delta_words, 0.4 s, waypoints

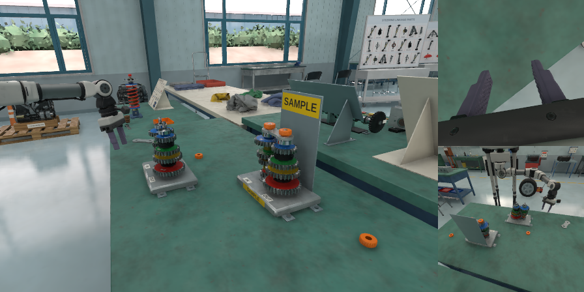R -413 323 936, 17 99 -2, -11 0 -99, 53. Base. Camera 389, -1 35 94, 100 3 0

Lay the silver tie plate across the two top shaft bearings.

R down 1 away 1 tipaway 0 B557526500
